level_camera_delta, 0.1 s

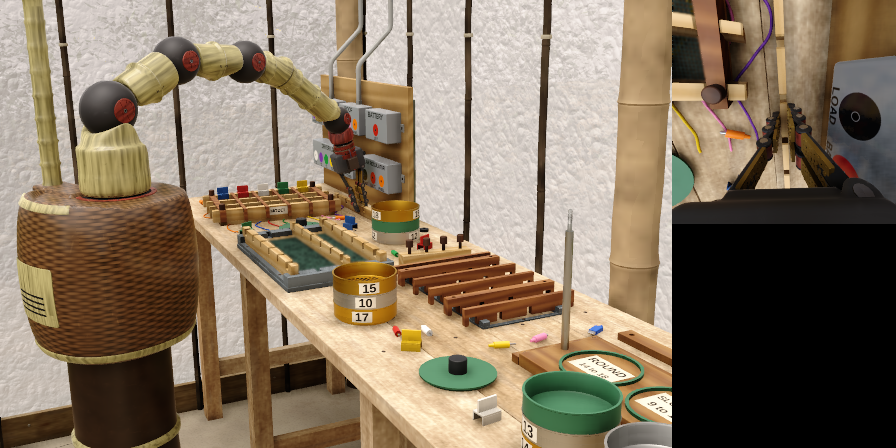R 57 572 2478, 23 97 9, 90 -24 36, 10. Base. Camera 605, -1 25 97, 100 3 0

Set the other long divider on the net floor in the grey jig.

R500492500500500500491 B500500500
